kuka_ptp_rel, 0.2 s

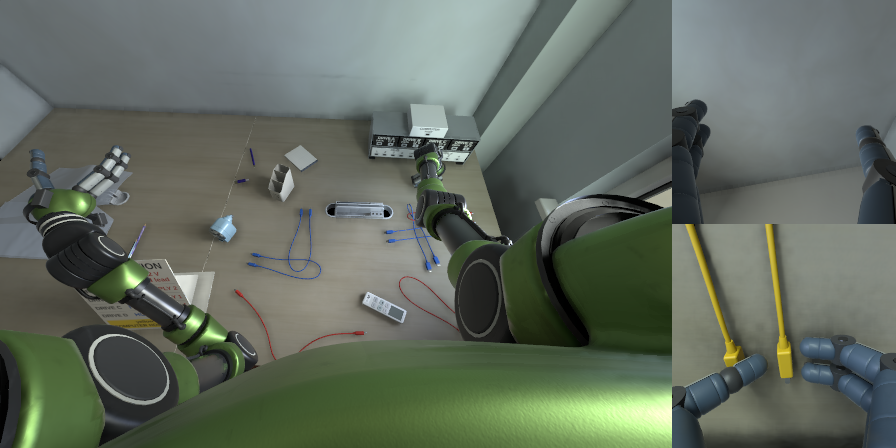R joints 25 42 34 -41 -63 -89, 650 -547 756, 13 -1 -99, 14 99 0, 25, tips 0 -21 129, 12 21 131, -12 21 131. L joints 35 0 141 1 -40 -91, 541 432 1253, 99 -10 13, 9 99 11, 126, tips 0 75 146, 12 -74 147, -12 -74 147. Torso joints 609. Base. Head -12 62. Camera 97 -14 1596, 46 -10 -88, -21 -98 0

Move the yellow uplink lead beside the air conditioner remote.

R: PTP_REL {A1 -0.04, A2 0.38, A3 -1.20, A4 -0.29, A5 0.58, A6 0.64}
R: GRIP(25.4)
